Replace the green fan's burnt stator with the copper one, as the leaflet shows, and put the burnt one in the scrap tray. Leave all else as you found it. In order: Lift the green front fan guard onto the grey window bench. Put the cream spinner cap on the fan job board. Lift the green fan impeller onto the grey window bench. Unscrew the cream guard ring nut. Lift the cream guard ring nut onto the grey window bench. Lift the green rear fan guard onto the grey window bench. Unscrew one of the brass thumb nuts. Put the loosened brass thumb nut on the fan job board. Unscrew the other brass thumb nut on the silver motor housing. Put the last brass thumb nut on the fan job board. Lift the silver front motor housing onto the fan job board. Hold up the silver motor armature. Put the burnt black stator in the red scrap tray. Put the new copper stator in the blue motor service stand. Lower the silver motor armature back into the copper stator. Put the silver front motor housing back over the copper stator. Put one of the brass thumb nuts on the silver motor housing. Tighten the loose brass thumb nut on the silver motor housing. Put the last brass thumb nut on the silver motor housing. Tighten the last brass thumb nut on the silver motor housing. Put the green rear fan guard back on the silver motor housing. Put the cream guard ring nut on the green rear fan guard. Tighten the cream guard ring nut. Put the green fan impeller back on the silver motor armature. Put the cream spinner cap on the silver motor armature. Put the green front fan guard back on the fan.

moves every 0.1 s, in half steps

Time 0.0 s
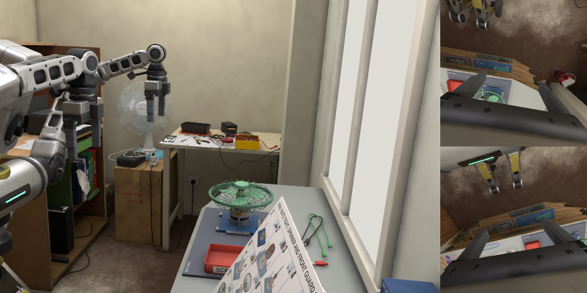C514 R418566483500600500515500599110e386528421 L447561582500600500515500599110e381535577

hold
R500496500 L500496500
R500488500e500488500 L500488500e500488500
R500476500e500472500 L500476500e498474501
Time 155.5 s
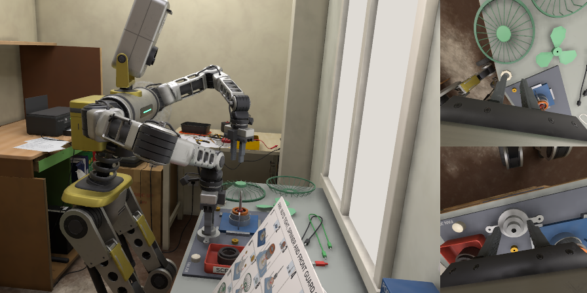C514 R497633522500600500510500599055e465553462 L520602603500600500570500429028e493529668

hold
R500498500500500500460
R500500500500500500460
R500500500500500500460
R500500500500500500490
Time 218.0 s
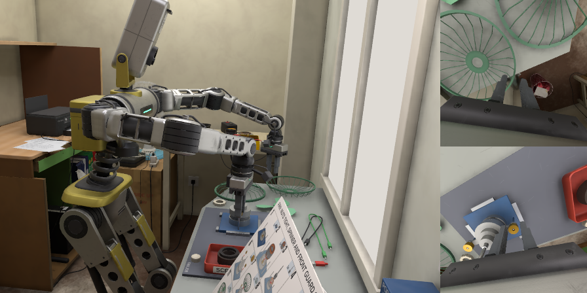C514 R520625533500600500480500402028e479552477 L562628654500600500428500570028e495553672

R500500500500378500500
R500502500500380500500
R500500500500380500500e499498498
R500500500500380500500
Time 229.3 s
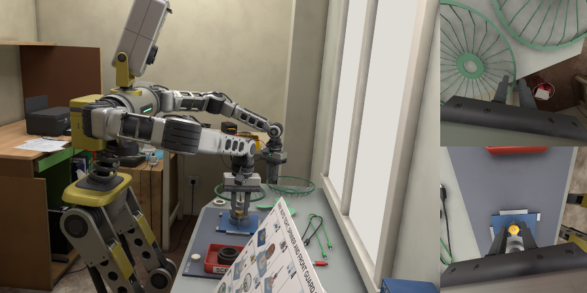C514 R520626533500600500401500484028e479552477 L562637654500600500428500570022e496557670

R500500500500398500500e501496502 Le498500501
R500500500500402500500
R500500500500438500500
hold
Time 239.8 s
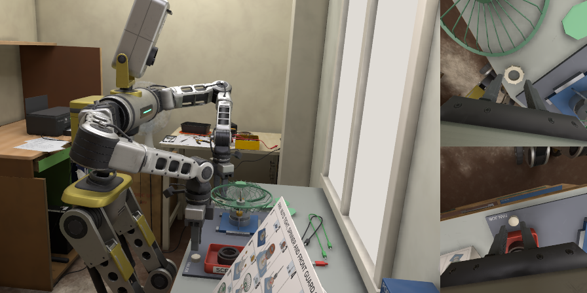C514 R489631490500600500511500599028e436552447 L505634595500600500547500412061e502544658

hold
hold
hold
L500508500
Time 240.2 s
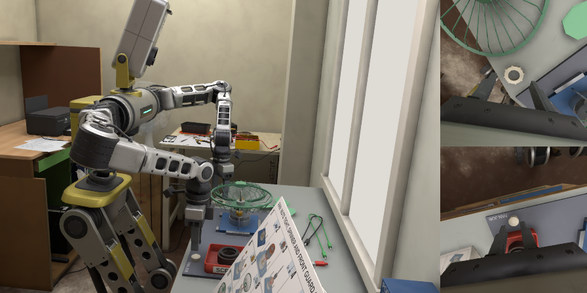C514 R489631490500600500511500599028e436552447 L505634595500600500547500412070e502544658

L499526498e505508491
L497540500
L497540500
L500530500
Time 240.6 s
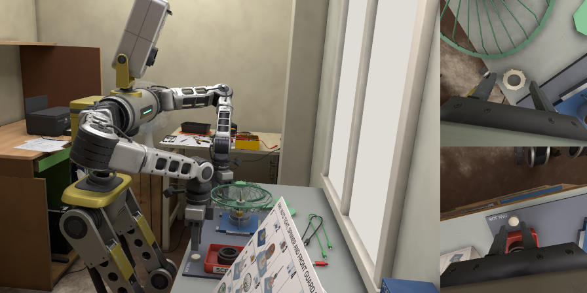C514 R489631490500600500511500599028e436552447 L505641595500600500547500412070e503548656

hold
L500504500
hold
hold
L500500500500500500474
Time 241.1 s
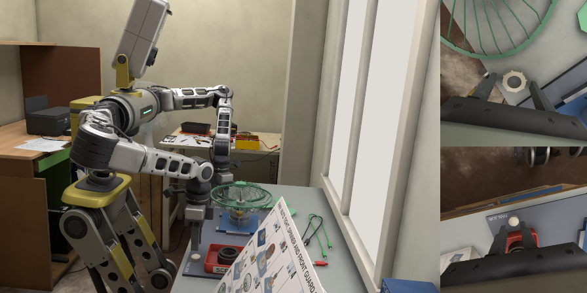C514 R489631490500600500511500599028e436552447 L505643595500600500547500412070e503549656

hold
hold
hold
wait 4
L500488500
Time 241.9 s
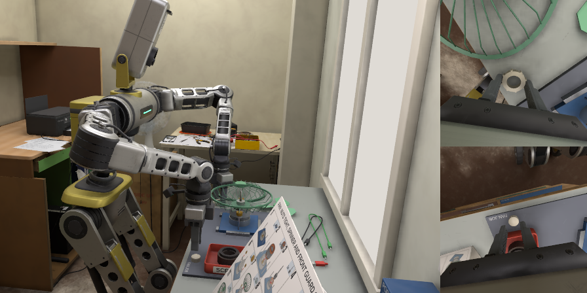C514 R489631490500600500511500599028e436552447 L505642595500600500547500412048e503549656

L500462500
L501430494500496500500
L505402483500492500500e491444505
L512388470500484500500e492436491
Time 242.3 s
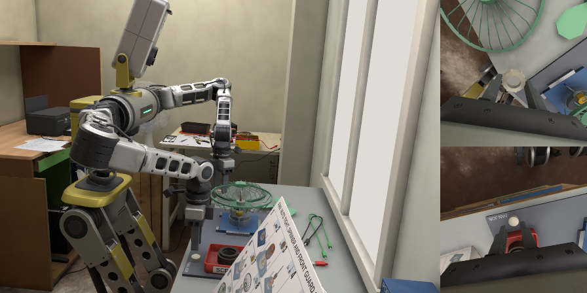C514 R489631490500600500511500599028e436552447 L506626592500600500551499414048e502541658

L518388452501474502500
L524400431501462502500
L532418410500450500500
L540444393500442500500
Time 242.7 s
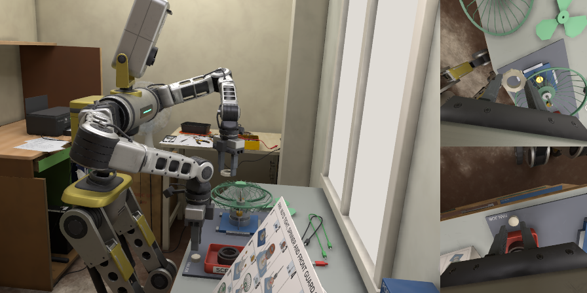C514 R489631490500600500511500599028e436552447 L511606576500600500575500434048e503531647

L542470384500436500500
L542494384500436500500
L538514395499442498500
L532528415499454498500
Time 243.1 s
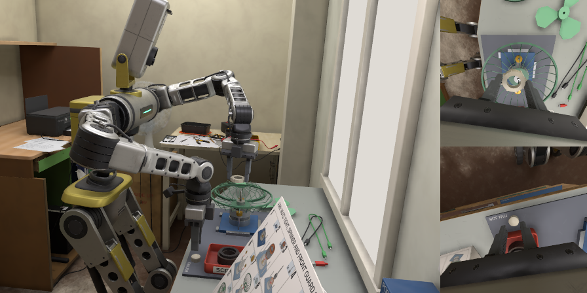C514 R489631490500600500511500599028e436552447 L520605553499600501596501472048e505531623

L520536448499472498500
L510532477499486498500
L505518493
hold
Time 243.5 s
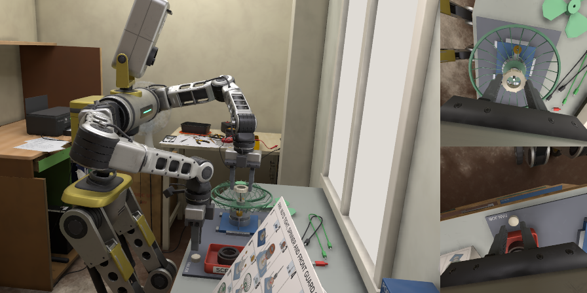C514 R489631490500600500511500599028e436552447 L521610548500600500598500482048e505536615

L501502502
hold
hold
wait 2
L502524499
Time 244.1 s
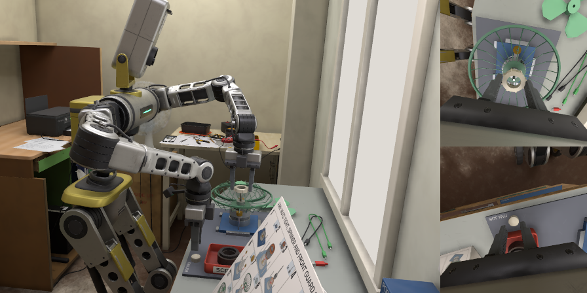C514 R489631490500600500511500599028e436552447 L522610548500600500598500482048e505536615

L502546499
L500548497
L500534500
R500500500 L500518500
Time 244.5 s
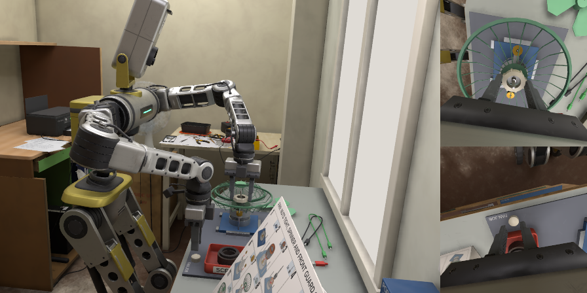C514 R489631490500600500511500599028e436552447 L522619547500600500598500482048e506540614

hold
hold
L500502500500516500500
L500502500500536500500
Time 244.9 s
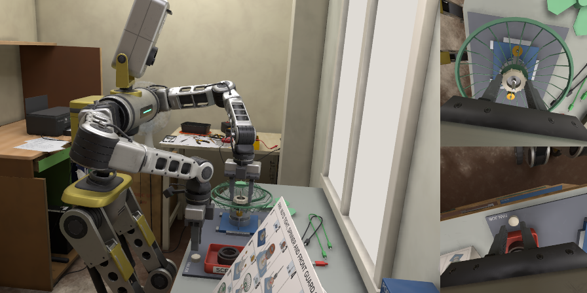C514 R489631490500600500511500599028e436552447 L522619547500600500597500478048e506541614

L500502500500570500500
L500502500500600500500
L500502500500614500500
L500502500500616500500e501504504
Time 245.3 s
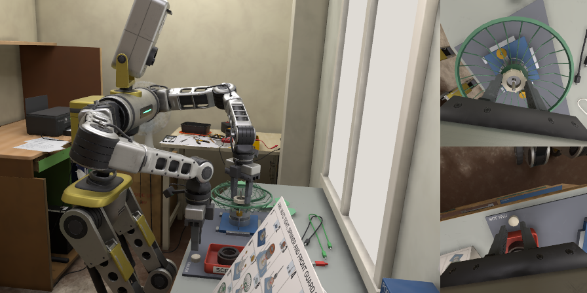C514 R489631490500600500511500599028e436552447 L521620547500600500564500424048e507543615

L500502500500618500500
L500502500500618500500
L499502498500618500500
L499502498500618500500
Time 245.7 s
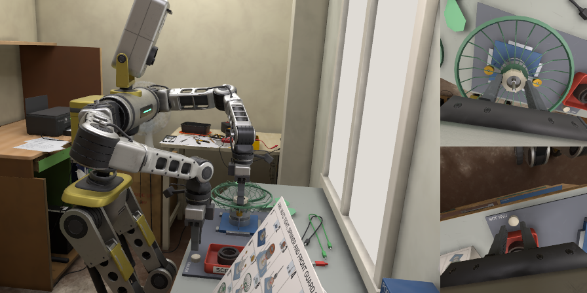C514 R489631490500600500511500599028e436552447 L521620548500600500484500401048e507545615

L499502498500616500500
L499502498500616500500
L499502498500618500500
L499502498500618500500
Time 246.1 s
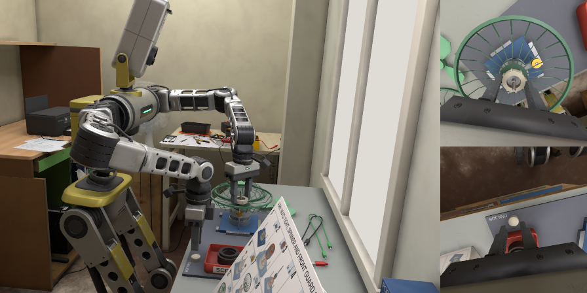C514 R489631490500600500511500599028e436552447 L521620548500600500415500448048e507547616

L499502498500616500500
L497502500500616500500
L497502500500618500500
L497502500500618500500
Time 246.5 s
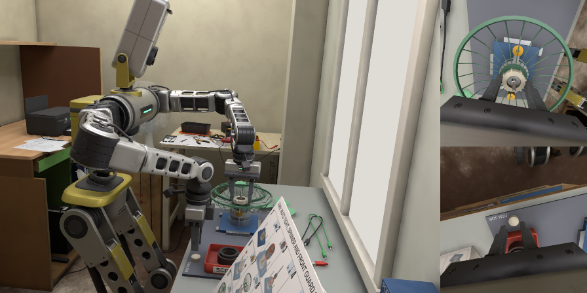C514 R489631490500600500511500599028e436552447 L522620548500600500405500530048e508549617

L497502500500618500500
L497502500500618500500
L497502500500616500500e500502497
L497502500500616500500
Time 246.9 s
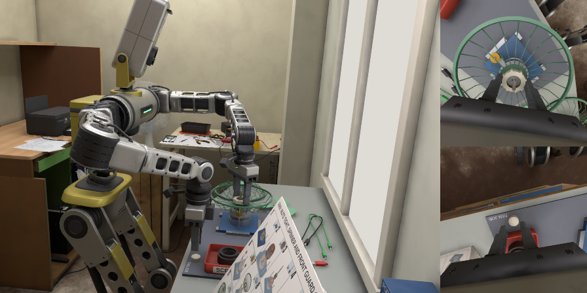C514 R489631490500600500511500599028e436552447 L522620548500600500460500592048e508550617

L497502500500618500500
L497502500500618500500
L497502500500618500500
L498502501500616500500
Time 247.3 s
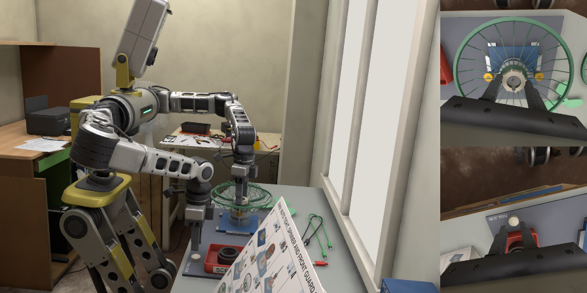C514 R489631490500600500511500599028e436552447 L522620548500600500544500590048e508551617

L498496501500616500500
L498492501500610500500
L498492501500570500500
L498490501500526500500
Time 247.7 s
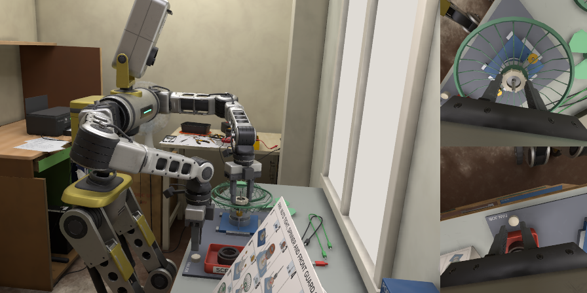C514 R489631490500600500511500599028e436552447 L522620547500600500592500539048e508552617

hold
hold
L498494501500484500513
L497498503500464500500
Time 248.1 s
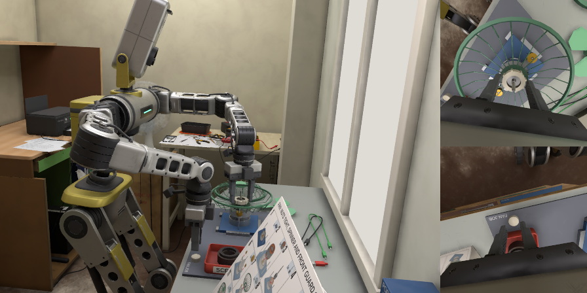C514 R489631490500600500511500599028e436552447 L522620547500600500591500541061e508552617

L497502503500432500500e500494497
L501502502500404500500
L500500500500390500500
L500500500500388500500
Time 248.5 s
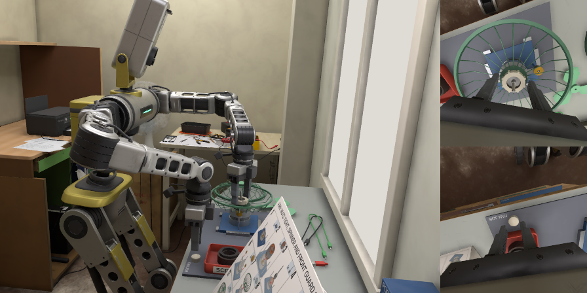C514 R489631490500600500511500599028e436552447 L522620548500600500549500587061e508551617

L500500500500388500500
L500500500500388500500
L500500500500388500500
L500500500500388500500e499488496
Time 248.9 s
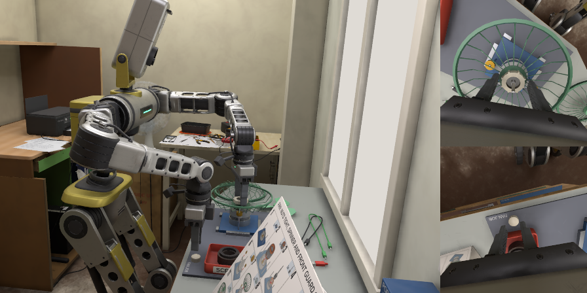C514 R489631490500600500511500599028e436552447 L521620548500600500469500595061e508551617

L500500500500388500500
L500500500500388500500
L500500500500386500500
L500500500499386498500
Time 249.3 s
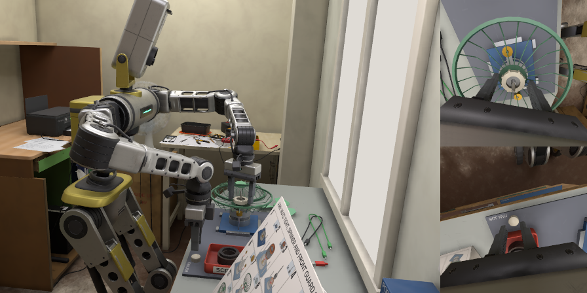C514 R489631490500600500511500599028e436552447 L522620548500600501409500541061e508549616

L499500498499388498500
L500500500500388500500
L500500500500388500500
L500500500500388500500
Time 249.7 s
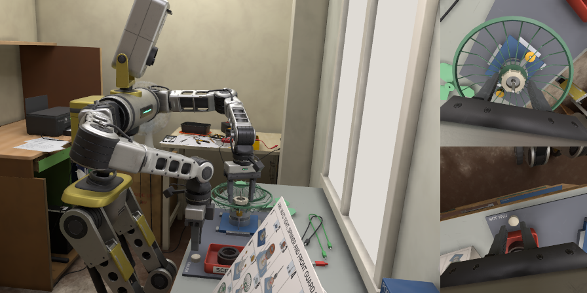C514 R489631490500600500511500599028e436552447 L521620548500600500408500460061e507548616

L500500500500388500500
L501500502500388500500e499488498
L500500500500388500500
L499500498500388500500
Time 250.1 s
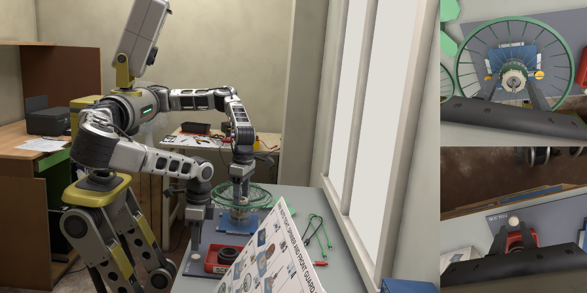C514 R489631490500600500511500599028e436552447 L521620548500600500467500405061e507546616

L500500500500388500500
L500498500500394500500
L500500500500434500500
L500500500500476500500
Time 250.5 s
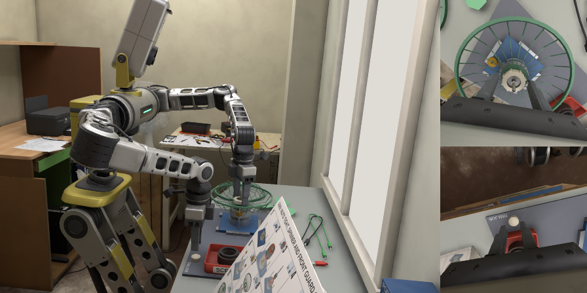C514 R489631490500600500511500599028e436552447 L521620548500600500536500407061e507544615

hold
hold
L500500500500516500483
L500500500500536500500
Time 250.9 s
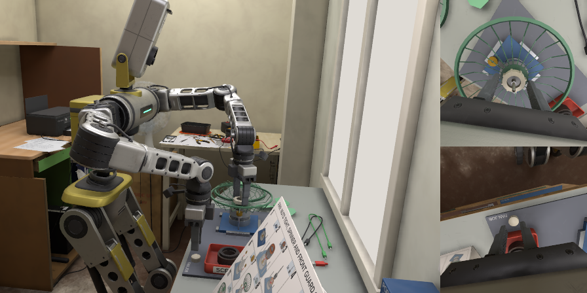C514 R489631490500600500511500599028e436552447 L521620548500600500533500406048e507544615

L500502500500568500500
L500502500500596500500
L500502500500610500500
L500502500500614500500
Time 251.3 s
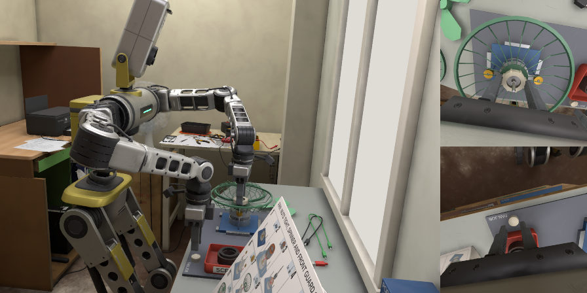C514 R489631490500600500511500599028e436552447 L521620548500600500471500404048e507546616

L500502500500614500500e500502500
L500502500500612500500
L499502498500612500500
L499502498500614500500
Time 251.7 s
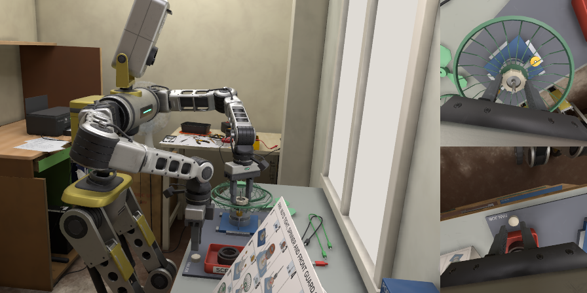C514 R489631490500600500511500599028e436552447 L522620548500600500410500457048e507547616

L499502498500614500500
L499502498500614500500
L499502498500612500500
L499502498500612500500
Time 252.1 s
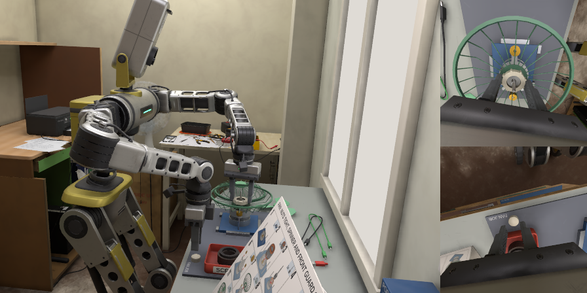C514 R489631490500600500511500599028e436552447 L522620548500600500408500538048e508549617

L499502498500614500500
L497502500500614500500
L497502500500614500500
L497502500501614502500
